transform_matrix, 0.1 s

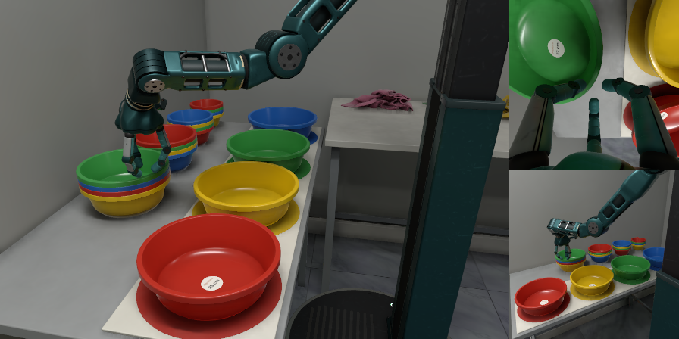R 563 239 135, 7 -5 -100, -81 58 -9, 30, tips 0 -23 152, 20 12 153, -20 11 152. Base. Camera 119 992 495, 22 -89 -40, -97 -24 -1
matrix: -0.577 -0.813 0.071 0.563 -0.817 0.575 -0.052 0.239 0.001 -0.088 -0.996 0.135; gripper: 0.030; thumb: 0.000 -0.023 0.152; index: 0.020 0.012 0.153; middle: -0.020 0.011 0.152
base: 0.000 0.000 0.000

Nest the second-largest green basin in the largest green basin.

matrix: -0.578 -0.813 0.075 0.562 -0.816 0.576 -0.049 0.239 -0.004 -0.090 -0.996 0.134; index: 0.020 0.012 0.152; middle: -0.020 0.012 0.152
